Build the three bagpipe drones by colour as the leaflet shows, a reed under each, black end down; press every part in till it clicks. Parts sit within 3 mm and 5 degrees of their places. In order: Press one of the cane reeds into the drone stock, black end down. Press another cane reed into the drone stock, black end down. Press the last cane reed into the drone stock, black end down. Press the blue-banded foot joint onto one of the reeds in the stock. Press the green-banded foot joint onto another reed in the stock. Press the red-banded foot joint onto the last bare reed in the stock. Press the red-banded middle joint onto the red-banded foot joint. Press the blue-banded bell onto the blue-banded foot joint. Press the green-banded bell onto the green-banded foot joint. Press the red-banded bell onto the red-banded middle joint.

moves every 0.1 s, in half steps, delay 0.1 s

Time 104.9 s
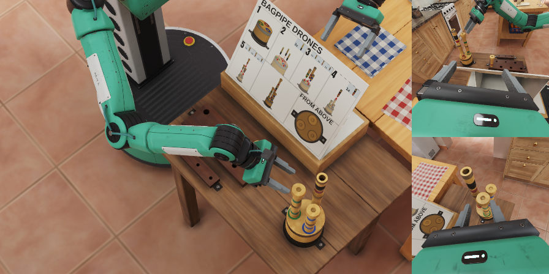C563 R531914422573564476468501405046e422927470 L571894511447542426429526566110e576928621

R451540579
R461550582
R469558583
R476564580
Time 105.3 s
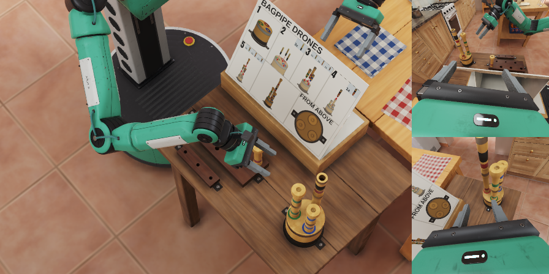C563 R521923439573564476468501405056e408939472 L571894511447542426429526566110e576928621

R480566580500498500500e467556532
R481566578
R485562571498500499500
R488560561
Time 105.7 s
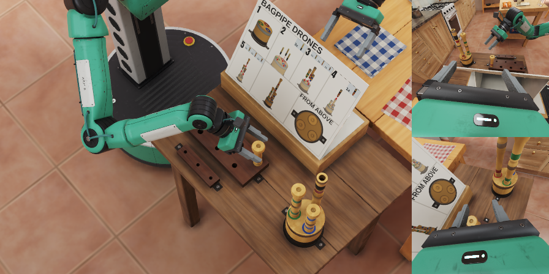C563 R517938456573564477469501405056e399951478 L571894511447542426429526566110e576928621

R491552550
R493542536
R498530520
R499520510
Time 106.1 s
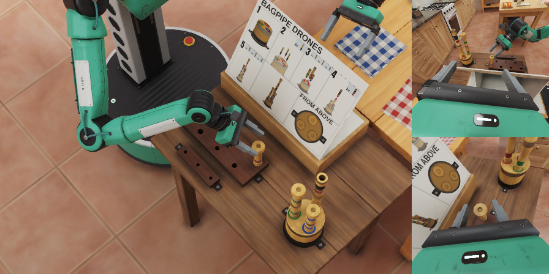C563 R516949466573564476469500405056e394959484 L571894511447542426429526566110e576928621

R499508504
hold
hold
R502510499
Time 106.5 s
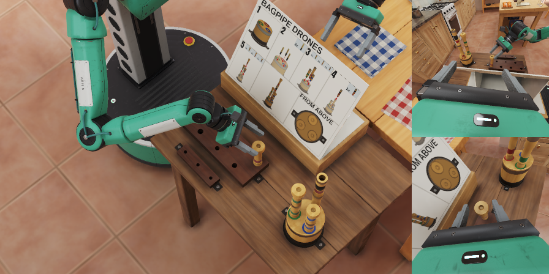C563 R516951466573564476469500405056e394959485 L571894511447542426429526566110e576928621

R507522498
R507528498
R507526498
R504520499
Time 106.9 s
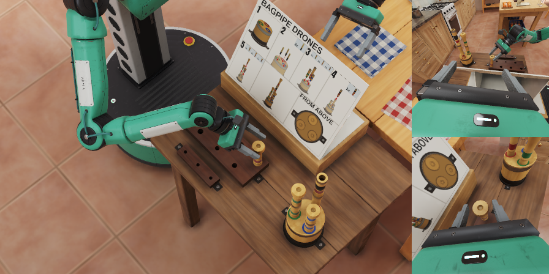C563 R517956466573564476469500405056e393960486 L571894511447542426429526566110e576928621

R504512501
hold
hold
R498498501500500500460
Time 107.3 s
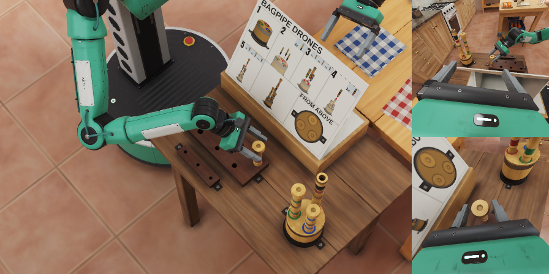C563 R518958465573564476469500405056e394961487 L571894511447542426429526566110e576928621

R498498501500500500460
R498500501500500500460
R499500502500500500490
R499500502500500500490
R499500502502500501490
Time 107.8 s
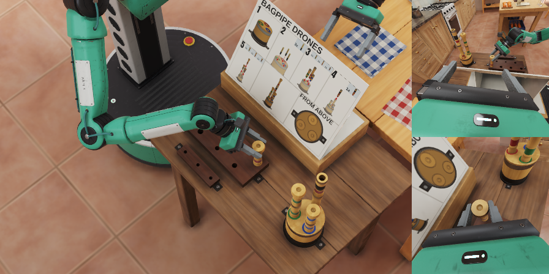C563 R518958466573564476469500405037e394962487 L571894511447542426429526566110e576928621

hold
hold
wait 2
R498478501
R499452502
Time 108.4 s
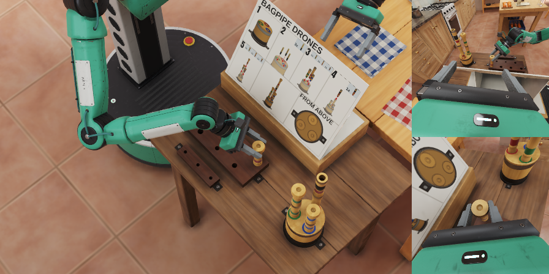C563 R518958466573564477469501405037e394961486 L571894511447542426429526566110e576928621

R500428500
R500416500
R501402496
R504392493
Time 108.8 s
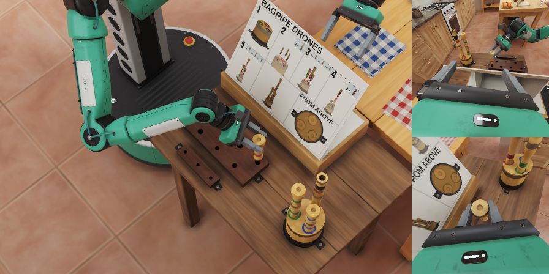C563 R518942465573564477469501405037e400954481 L571894511447542426429526566110e576928621

R507390492
R510390488e555446471
R514390481e560442474
R520392477498500499500
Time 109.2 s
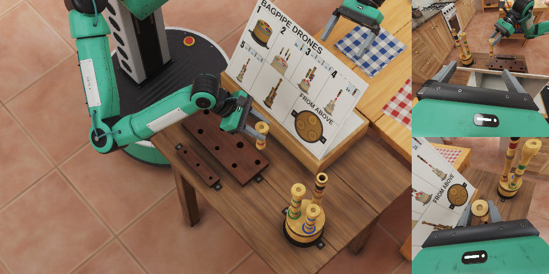C563 R520922463573564477469501405037e408945475 L571894511447542426429526566110e576928621

R524400470498502499500
R530402463
R537408455500504500500
R543418448
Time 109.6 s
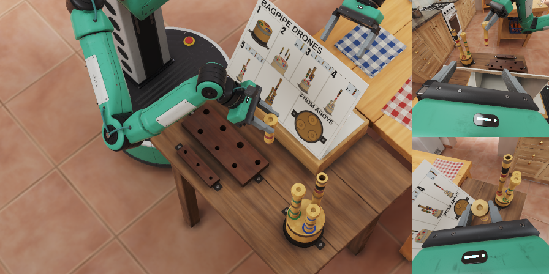C563 R526899456573564476468501405037e420930470 L571894511447542426429526566110e576928621

R548428437499504498500e559430499
R554440433499504498500e559434505
R558448426498506499500e558430509
R558454424e557426513
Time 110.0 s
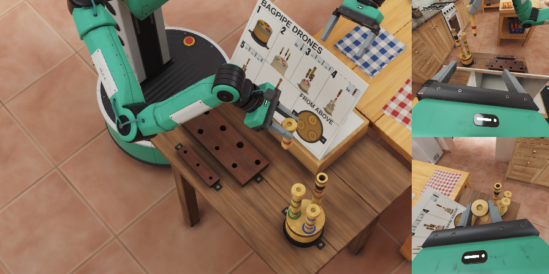C563 R538882440572564474465501406037e436909470 L571894511447542426429526566110e576928621

R557460427499504498500e557426517
R554466433499506498500
R545476440
R535484452498504499500
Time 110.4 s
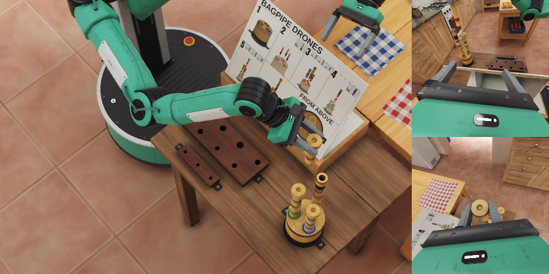C563 R550874426571564472462501407037e445897473 L571894511447542426429526566110e576928621

R522498469
R509508484
R500508492
hold
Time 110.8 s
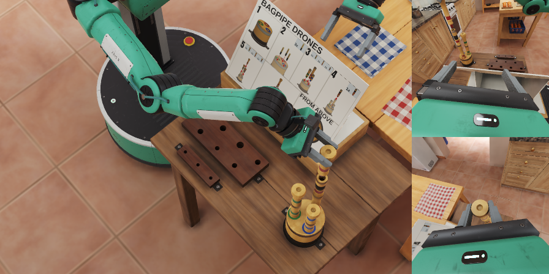C563 R556873419571564470461501408037e450889476 L572894511447542426429526566110e576928621

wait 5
R496498501
hold
R495498503
hold
